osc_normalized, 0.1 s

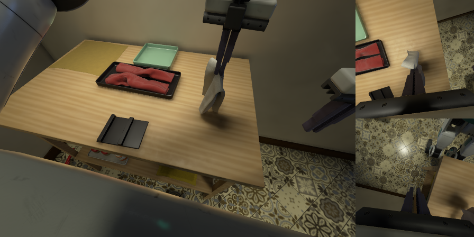R 430 -294 103, 0 0 -100, -13 99 0, 11. L 508 -14 182, 0 0 -100, -10 -99 0, 2. Base. Head 14 54. Camera 140 18 423, 56 14 -81, 25 -97 0

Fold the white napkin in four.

[0.000, 0.000, 0.000, 0.000, 0.000, 0.091, 0.83, 0.007, 0.043, 0.014, -0.004, 0.013, -0.093, 1.00, 0.000, 0.000, 0.000, 0.000, 0.000]
